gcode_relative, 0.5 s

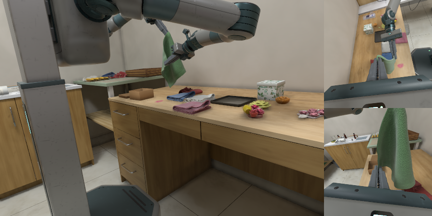R 548 64 953, -7 92 -39, 96 -4 -27, 3. L 618 123 1126, 20 -56 -80, -98 -12 -16, 3. Base. Camera -209 -832 962, 59 77 -23, 78 -62 -9

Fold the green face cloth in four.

T1 G91 G1 X-33.9 Y-43.9 Z18.8 A-12.1 B-2.5 C2.4 S3.4
T2 G91 G1 X-40.5 Y6.7 Z1.7 A1.1 B1.4 C-1.2 S3.7
